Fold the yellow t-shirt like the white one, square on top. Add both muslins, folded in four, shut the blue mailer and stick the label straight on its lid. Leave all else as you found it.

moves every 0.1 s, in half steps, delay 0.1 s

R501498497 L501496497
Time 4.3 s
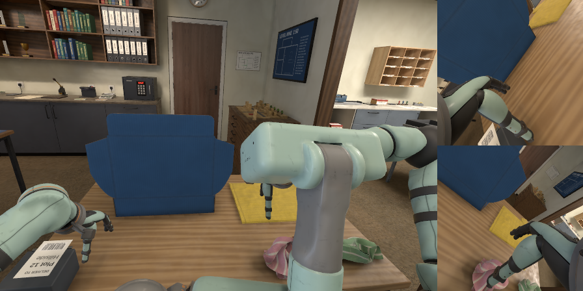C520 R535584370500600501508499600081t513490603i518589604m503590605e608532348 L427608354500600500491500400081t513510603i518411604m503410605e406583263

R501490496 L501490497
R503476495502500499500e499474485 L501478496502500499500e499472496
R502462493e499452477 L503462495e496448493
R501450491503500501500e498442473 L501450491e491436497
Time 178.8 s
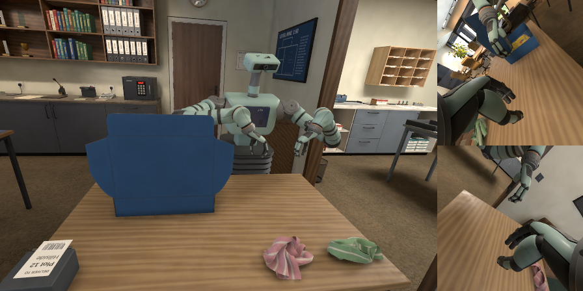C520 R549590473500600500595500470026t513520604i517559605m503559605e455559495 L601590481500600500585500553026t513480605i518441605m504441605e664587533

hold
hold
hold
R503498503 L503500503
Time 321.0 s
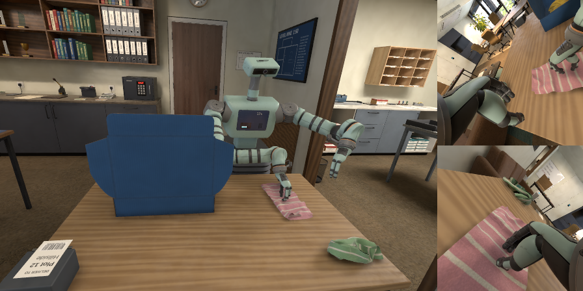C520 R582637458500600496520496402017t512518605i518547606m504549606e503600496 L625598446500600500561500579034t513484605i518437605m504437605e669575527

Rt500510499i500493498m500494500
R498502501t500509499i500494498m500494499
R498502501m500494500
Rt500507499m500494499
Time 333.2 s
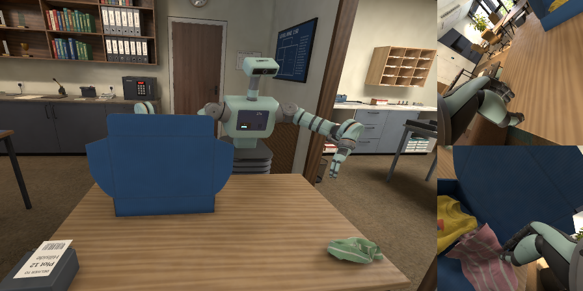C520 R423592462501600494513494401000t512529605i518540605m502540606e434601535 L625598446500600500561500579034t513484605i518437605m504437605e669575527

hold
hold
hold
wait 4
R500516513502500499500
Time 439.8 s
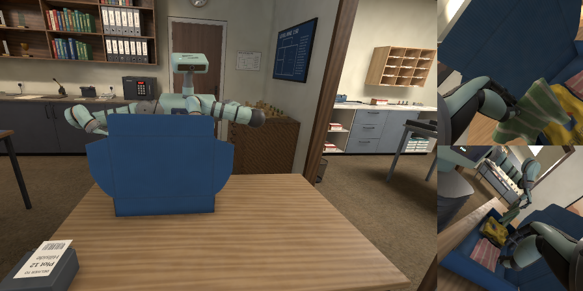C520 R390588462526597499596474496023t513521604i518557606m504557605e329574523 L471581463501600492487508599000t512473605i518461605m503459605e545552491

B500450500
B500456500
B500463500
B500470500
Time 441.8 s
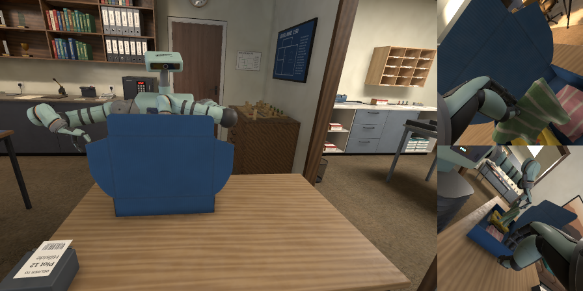C520 R361588458526597499596474496023t513521604i518557606m504557605e296574518 L442581459501600492486508599000t512473605i518461605m503459605e512552487

hold
hold
L486512509
L472528516502500499500
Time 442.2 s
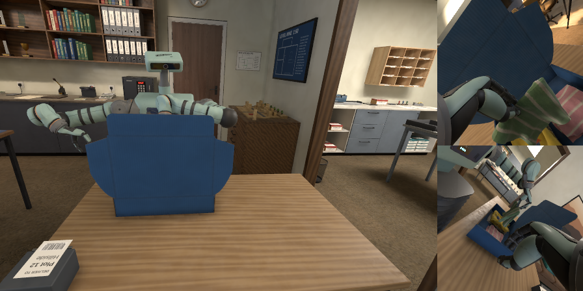C520 R361588458526597499597474496023t513521604i518557606m504557605e296574518 L442582459501600492486508599000t512473605i518461605m503459605e512552487

L466534518
L466532518503500501500
L466532520
L468534519503500501500e467528490
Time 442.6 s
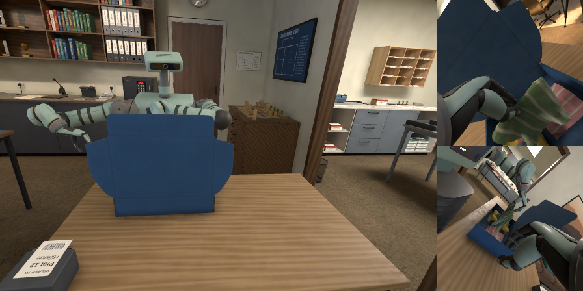C520 R361588458526597499596474496023t513521604i518557606m504557605e296574518 L434590462501600494486506599000t512473605i518461605m503459605e505554484

L468532517
L468532517503502501500
L468532517
L470530516503500501500
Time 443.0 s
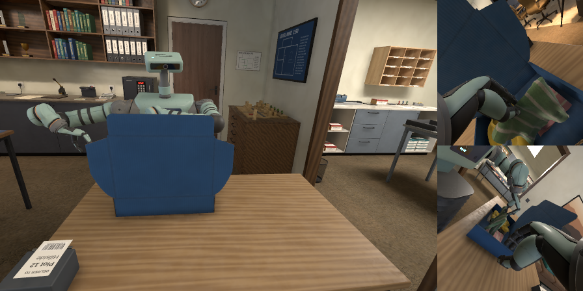C520 R361588458526597499597474496023t513521604i518557606m504557605e296574518 L426598466501600496487504599000t512473605i518461605m503459605e498558482

L481518513
hold
hold
hold
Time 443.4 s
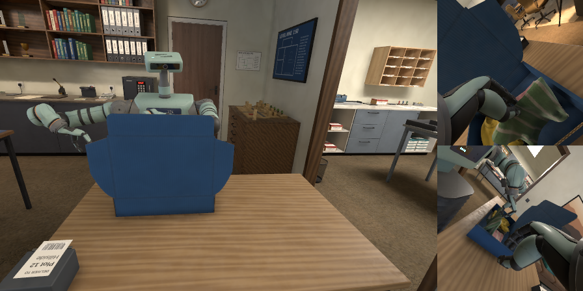C520 R361588458526597499596474496023t513521604i518557606m504557605e296574518 L422602468501600497487503599000t512473605i518461605m503459605e493560482

hold
hold
hold
hold
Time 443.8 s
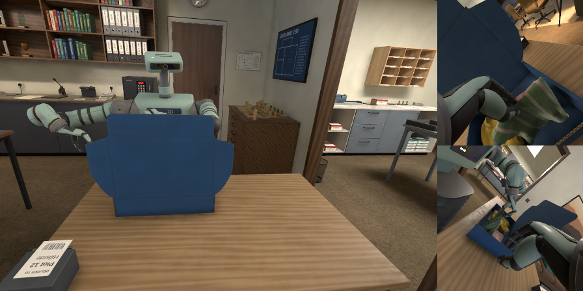C520 R361588458526597499596474496023t513521604i518557606m504557605e296574518 L422602468500600497487503599000t512473605i518461605m503459605e493560482

hold
hold
hold
hold
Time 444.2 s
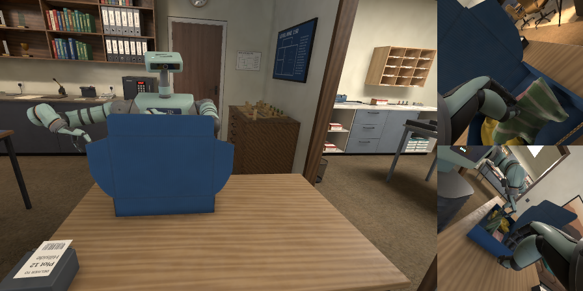C520 R361588458526597499596474496023t513521604i518557606m504557605e296574518 L423602468500600497487503599000t512473605i518461605m503459605e493560482

hold
hold
hold
hold
L504508492
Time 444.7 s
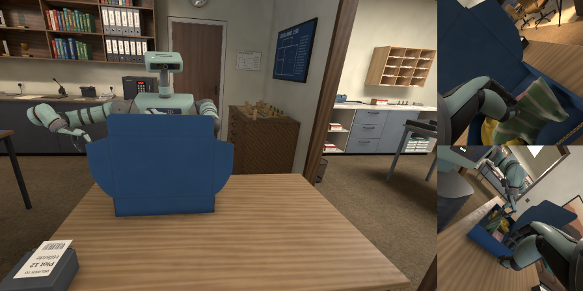C520 R361588458526597499596474496023t513521604i518557606m504557605e296574518 L423602468500600497487503599000t512473605i518461605m503459605e493560482

L504518482503500501500e506542506
L505522477504500501500e507548508
L506522479504500501500
L505524477504500501500
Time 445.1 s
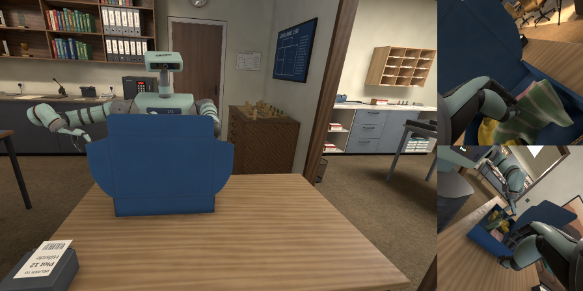C520 R361588458526597499597474496023t513521604i518557606m504557605e296574518 L423605464500600499487501599000t512473605i518461605m503459605e495567483

L506526473
L507526470503500501500
L507526470504502501500
L504526469505500503500
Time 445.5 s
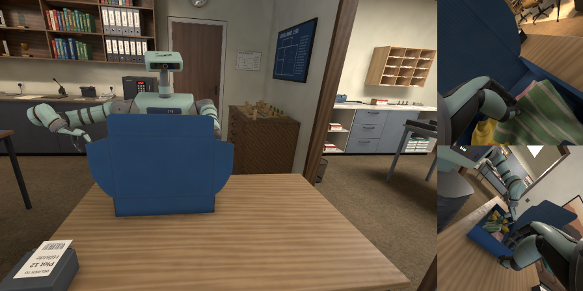C520 R361588458526597499596474496023t513521604i518557606m504557605e296574518 L424611458500600502487498599000t512473605i518461605m503459605e496574484

L504524469505500503500
L506524468504500501500
L506524468504500501500
L507524470505500503500
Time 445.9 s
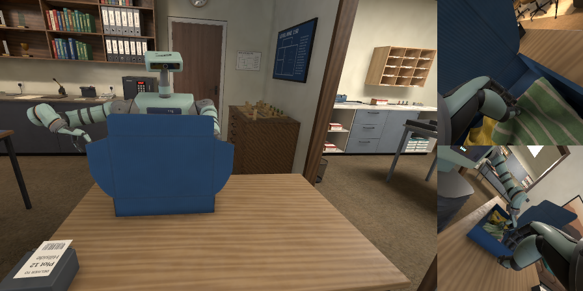C520 R361588458526597499597474496023t513521604i518557606m504557605e296574518 L425618450499600507487493599000t512473605i518461605m503459605e496579486

L505522471504500501500
L505522471504500501500
L506522473
L506520479503500501500
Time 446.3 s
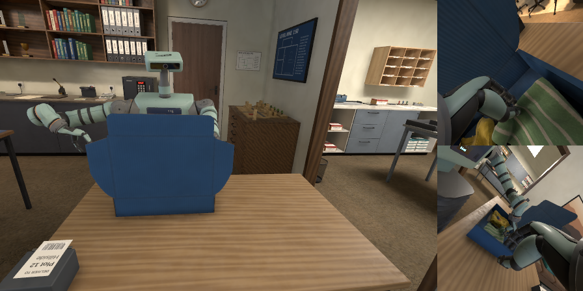C520 R361588458526597499597474496023t513521604i518557606m504557605e296574518 L426624443499599511487489598000t512473605i518461605m503459605e494582487

L504514486
L503510491501500502500
L503510491
L503506495500500500500
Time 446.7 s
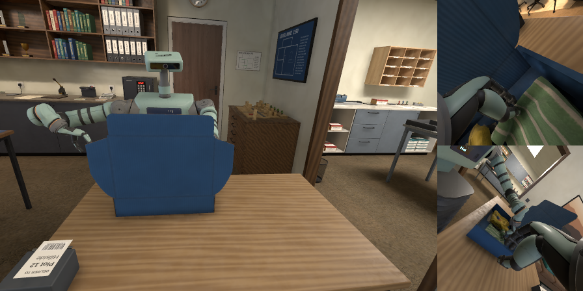C520 R361588458526597499597474496023t513521604i518557606m504557605e296574518 L426628439498599513487487598000t512473605i518461605m503459605e493584487

hold
L503496501
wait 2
Lt502483494i499507497m501501498
L501498502t501495498i500493500m501491500
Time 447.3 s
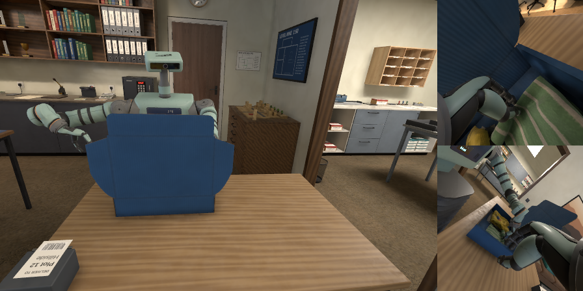C520 R361588458526597499596474496023t513521604i518557606m504557605e296574518 L427629438498599513487487598000t512473605i518461605m503459605e493584487

Lt501504500i500482502m500485500
Lt500507500i500484500m500485500
L503498501i499486500
Lt500504500i499495499m500496500
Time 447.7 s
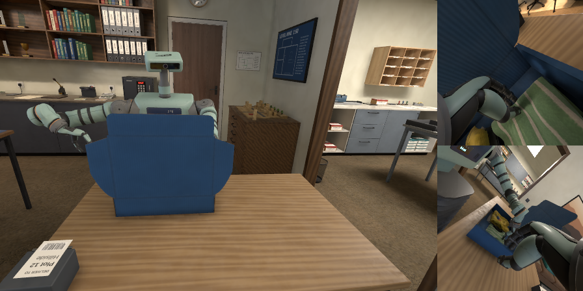C520 R361588458526597499596474496023t513521604i518557606m504557605e296574518 L426629438498599513487487598014t513474604i518448606m503447605e493584487

L501498502503500501500
L501496502i500501500m500501500
L502492499500500500500
L501488497
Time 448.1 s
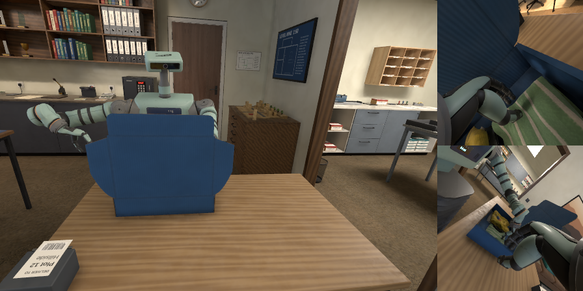C520 R361588458526597499596474496023t513521604i518557606m504557605e296574518 L426629438498599515487485598023t513478604i518443605m503443605e493584487

L501486497
L502484499
L502472506498500501500
L501458510496500499500
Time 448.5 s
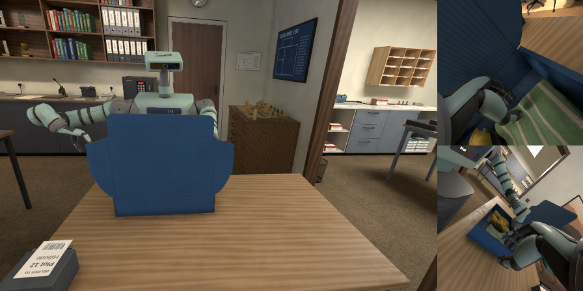C520 R361588458526597499596474496023t513521604i518557606m504557605e296574518 L426627437498599514487486598022t513478604i518444605m503443605e492583487

L500452513496500499500
L501452516496500499500
L508450523494500500500
L514448529491500499500
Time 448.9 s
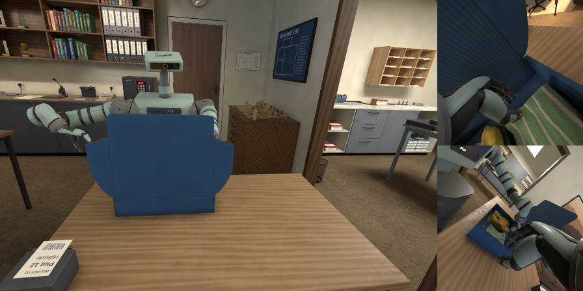C520 R361588458526597499596474496023t513521604i518557606m504557605e296574518 L426618439498599511487489599022t513478604i518444605m503443605e494579486

L517448532493500498500
L520448534493500498500
L520448534493500498500
L517448532493500498500
